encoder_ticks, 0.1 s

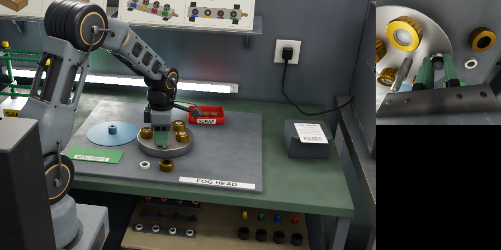R joints 27 20 112 0 48 -125, 430 -191 63, 1 0 -100, -99 -14 -1, 21. Torso joints 454. Base. Camera -670 -404 698, 88 11 -47, 14 -99 3
2358,2276,3323,2049,2589,621,21,454,0,0,2048

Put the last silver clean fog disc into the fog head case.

2358,2276,3323,2049,2589,621,36,454,0,0,2048
